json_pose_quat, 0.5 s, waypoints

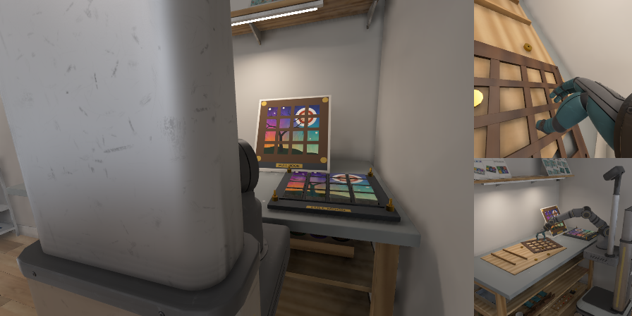R 553 327 56, 0 -1 -100, 94 33 0, 49, tips 13 9 104, 18 70 105, 4 70 105. Base. Camera -322 -174 273, 91 36 -22, 35 -93 -6
{"arm": {"position": [0.553, 0.327, 0.056], "rotation": [0.002, 0.579, 0.815, -0.003], "gripper": 0.049, "thumb": [0.013, 0.009, 0.104], "index": [0.018, 0.070, 0.105], "middle": [0.004, 0.070, 0.105]}, "base": [0.000, 0.000, 0.000]}

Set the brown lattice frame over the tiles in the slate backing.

{"arm": {"position": [0.549, 0.341, 0.047], "rotation": [0.002, 0.560, 0.828, 0.001], "index": [0.018, 0.069, 0.105]}}
